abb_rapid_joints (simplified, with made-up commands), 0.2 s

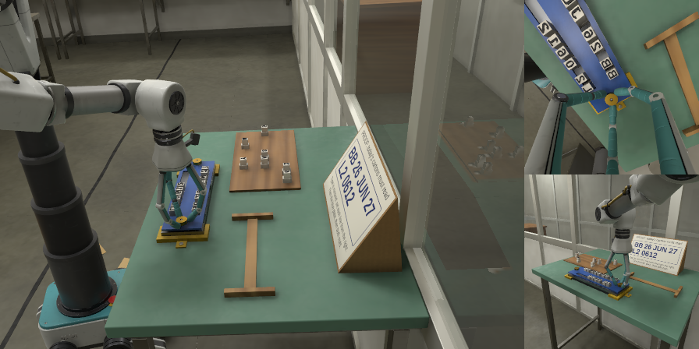R joints 20 78 -54 128 59 -73 124, 361 -379 43, 0 0 -100, 29 -96 0, 23, tips 0 -18 198, 16 3 199, -15 12 199. Torso joints 524. Base. Camera 382 -1311 680, 16 85 -50, 98 -21 -5
MoveAbsJ [20.0,77.6,-53.9,128.0,58.7,-72.6,124.2], v10, fine, tool0;
g_MoveTo 23.2;
Set_thumb [0.0,-17.8,198.2];
Set_index [16.2,3.0,198.7];
Set_middle [-15.5,12.3,199.4];
Set_torso [524.4];
Set_base [0.0,0.0,0.0];

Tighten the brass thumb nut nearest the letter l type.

MoveAbsJ [20.0,77.7,-53.8,128.0,58.8,-72.6,124.2], v10, fine, tool0;
g_MoveTo 26.4;
Set_thumb [0.0,-19.8,198.2];
Set_index [17.2,5.0,198.7];
Set_middle [-17.5,13.3,199.4];
